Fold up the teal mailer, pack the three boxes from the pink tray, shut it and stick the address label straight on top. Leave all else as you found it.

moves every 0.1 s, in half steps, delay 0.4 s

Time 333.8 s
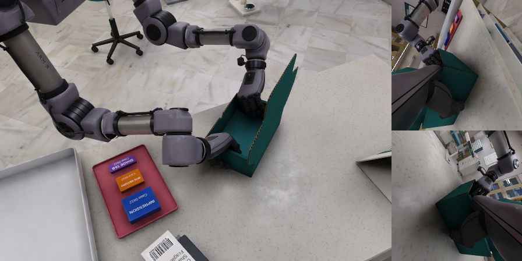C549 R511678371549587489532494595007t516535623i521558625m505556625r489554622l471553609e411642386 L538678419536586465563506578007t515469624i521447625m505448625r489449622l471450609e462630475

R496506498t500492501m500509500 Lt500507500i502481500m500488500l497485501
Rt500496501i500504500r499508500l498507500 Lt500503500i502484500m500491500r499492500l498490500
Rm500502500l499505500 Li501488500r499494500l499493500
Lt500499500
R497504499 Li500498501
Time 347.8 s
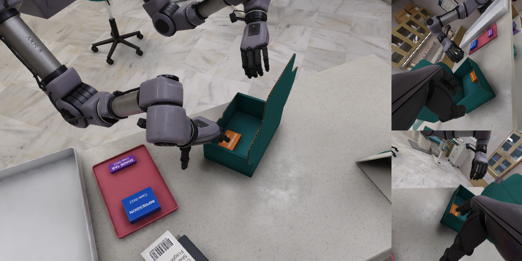C549 R490655364501600500560500580096t515488623i526605625m505606626r484606622l460602603e418632387 L535647434520593468536523590031t515476624i522430626m505431626r487430622l467430610e467635496

R407518451500530500500
R407518451500530500500
R414518454503528501500
R448510472502518499500
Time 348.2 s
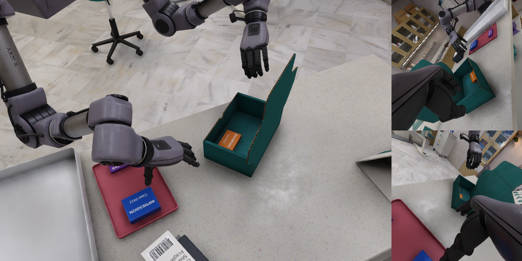C549 R470659353500600499577500564096t515488623i526605625m505606626r484606622l460602603e391637375 L535647434520593468536523590031t515476624i522430626m505431626r487430622l467430610e467635496

R481504489
hold
hold
R499536498t500502501i500498501m500498500r500498500l500499501
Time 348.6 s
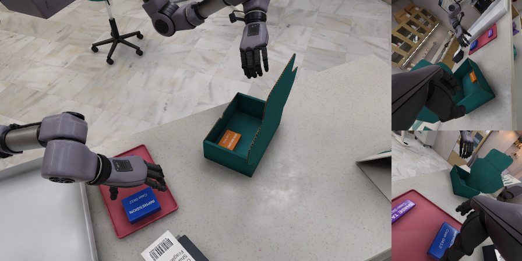C549 R450662343500600500589500546096t515488623i526605625m505606626r484606622l460602603e356625359 L535647434520593468536523590031t515476624i522430626m505431626r487430622l467430610e467635496

R501570497501498502500
R501574502
R501556502
R499530498
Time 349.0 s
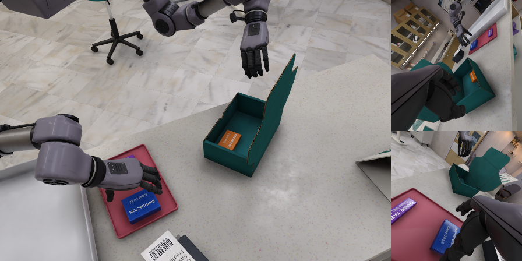C549 R451663343501600500589500546096t515488623i526605625m505606626r484606622l460602603e355625359 L535647434521593468536523590031t515476624i522430626m505431626r487430622l467430610e467635496

R499510498
hold
Rt500503501i500498501
Rt500507501i500495501m500496500r500496499l500498501
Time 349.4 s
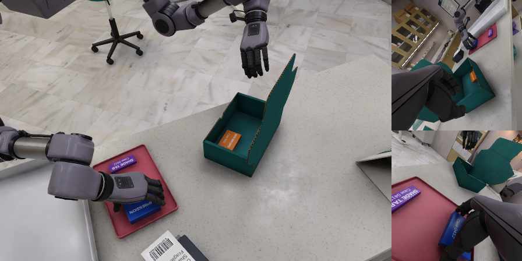C549 R451677343500600501589500546096t515490624i526603625m505604626r484604622l461601604e359631367 L535647434521593469536523590031t515476624i522430626m505431626r487430622l467430610e467635496

Rt500509500i499492500m500492499r501493499l501495502
Rt500510500i500503499m500490500r501491500l501493503
R500500500t500496500m500490500r501490500
Rt499502500i500501499m500499500r500499500l501497502
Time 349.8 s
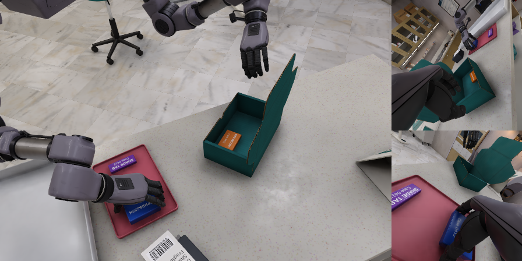C549 R451677343500600500589500546096t515492624i526602626m505604626r484603622l461600604e359632367 L535647434521593469536523590031t515476624i522430626m505431626r487430622l467430610e467635496

Rt500513501i500493501r500499500
Rt500524501i499490502m500501500
Ri500492501m500496500r500497501
Rt500516500m500493500l500499500
